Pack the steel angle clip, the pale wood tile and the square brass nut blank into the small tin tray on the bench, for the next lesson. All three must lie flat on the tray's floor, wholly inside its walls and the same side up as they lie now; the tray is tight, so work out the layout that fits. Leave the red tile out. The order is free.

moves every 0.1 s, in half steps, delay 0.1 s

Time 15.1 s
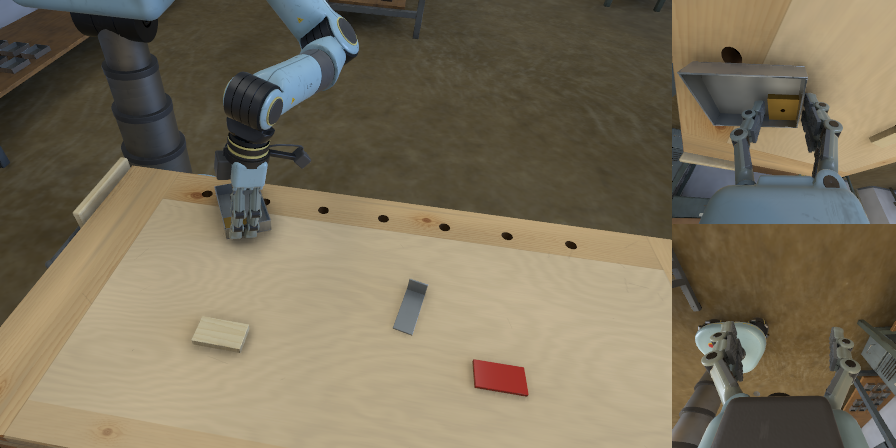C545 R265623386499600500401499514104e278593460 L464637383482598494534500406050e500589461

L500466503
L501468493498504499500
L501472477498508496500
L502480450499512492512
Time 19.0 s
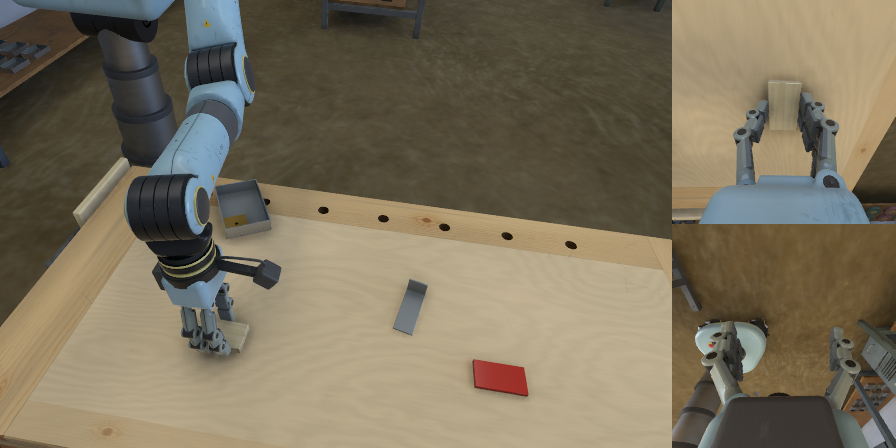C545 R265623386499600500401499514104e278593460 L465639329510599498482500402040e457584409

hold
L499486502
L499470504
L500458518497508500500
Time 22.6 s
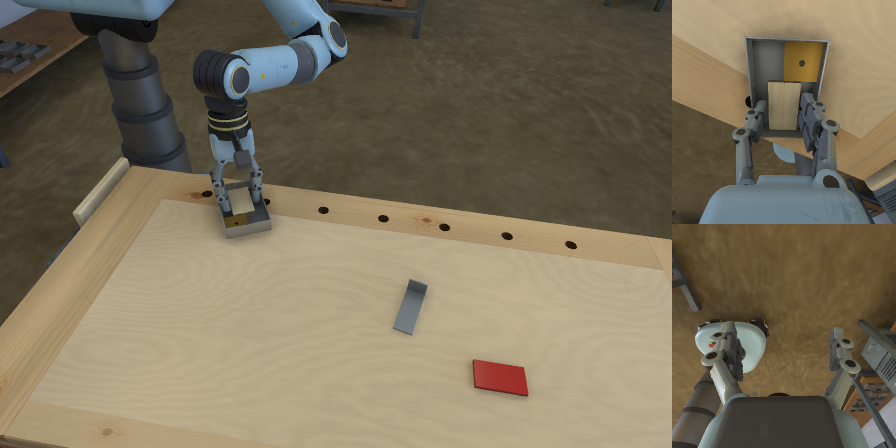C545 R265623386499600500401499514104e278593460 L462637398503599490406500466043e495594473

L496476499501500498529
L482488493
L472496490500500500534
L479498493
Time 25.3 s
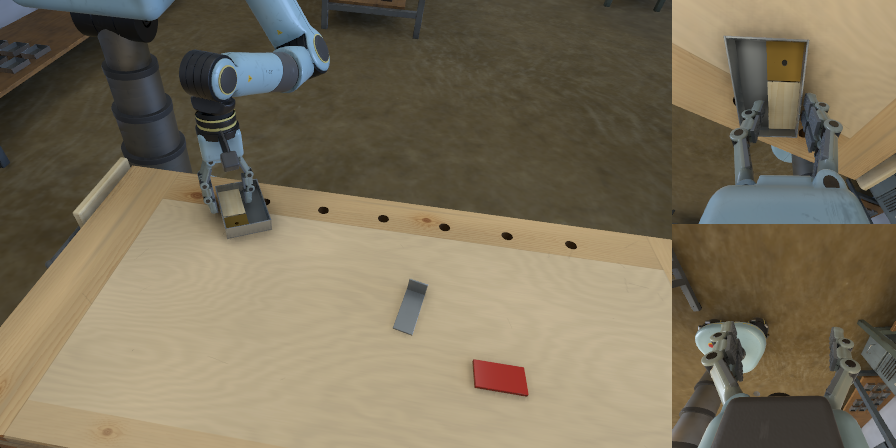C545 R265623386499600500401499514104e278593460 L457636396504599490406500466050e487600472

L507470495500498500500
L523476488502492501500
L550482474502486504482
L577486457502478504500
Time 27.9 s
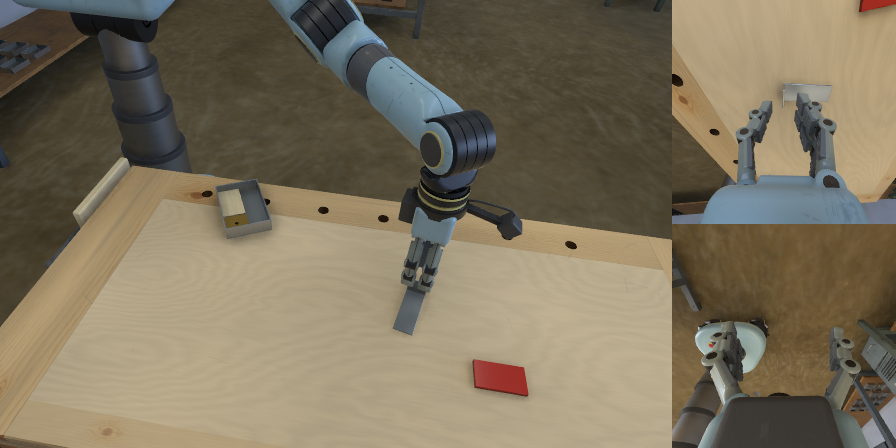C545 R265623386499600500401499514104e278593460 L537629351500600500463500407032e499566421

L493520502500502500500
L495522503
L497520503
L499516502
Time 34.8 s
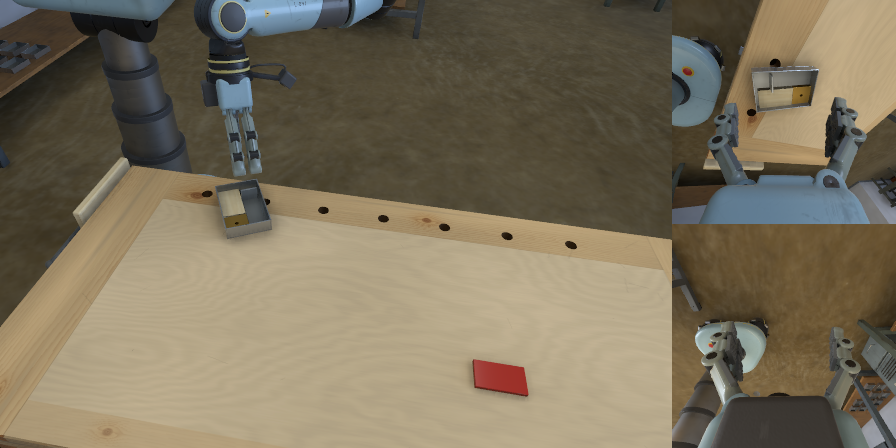C545 R265623386499600500401499514104e278593459 L464618400507596474533474409104e520562467

hold
hold
hold
hold
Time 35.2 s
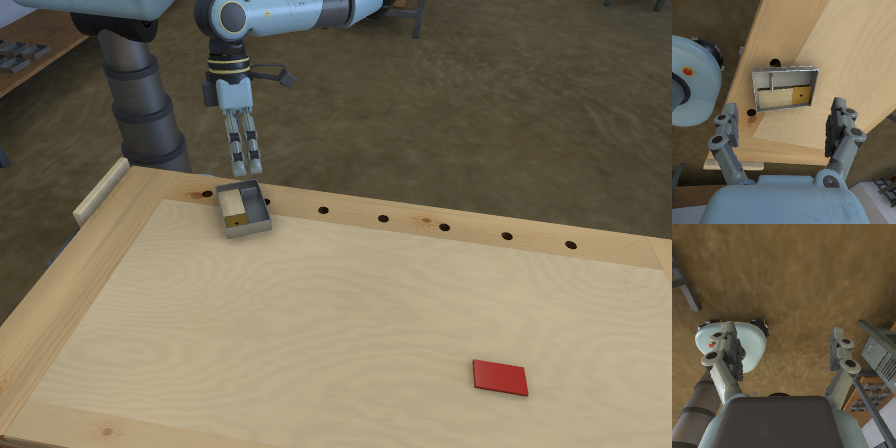C545 R265623386499600500401499514104e278593459 L464618400507596474533474409104e520562467

hold
hold
hold
hold
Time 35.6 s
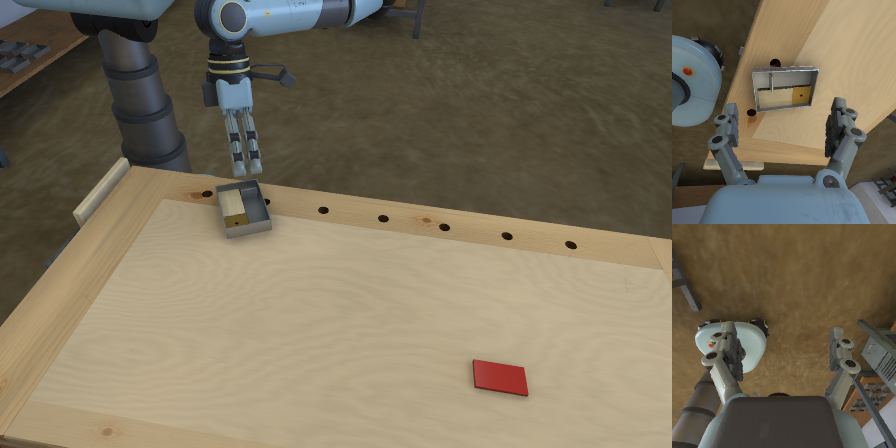C545 R265623386499600500401499514104e278593459 L464618400507596474533474409104e520563467

done
